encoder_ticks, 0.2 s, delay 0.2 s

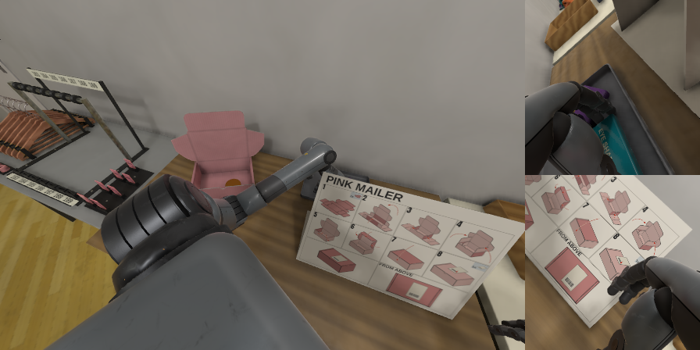R joints -15 36 16 138 69 -79 -25, 430 -279 917, 12 13 -98, 69 70 18, 73, tips 17 2 123, 28 92 125, 6 91 125, -17 91 121. L joints 18 22 -7 96 50 -83 -42, 581 204 803, 1 1 -100, -52 86 0, 87, tips 17 2 123, 29 -101 125, 6 -101 124, -17 -100 121. Torso joints 630. Base. Head 49 48. Camera 101 60 1383, 44 51 -74, 76 -65 0
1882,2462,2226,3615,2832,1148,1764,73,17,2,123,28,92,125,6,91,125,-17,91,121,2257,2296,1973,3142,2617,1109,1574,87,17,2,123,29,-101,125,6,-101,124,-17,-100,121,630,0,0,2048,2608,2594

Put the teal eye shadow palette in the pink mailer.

1882,2463,2225,3615,2832,1148,1764,73,17,2,123,27,91,125,6,91,125,-16,91,121,2265,2302,1976,3155,2620,1087,1591,70,17,-17,124,28,-90,127,6,-96,125,-17,-96,121,630,0,0,2048,2607,2594
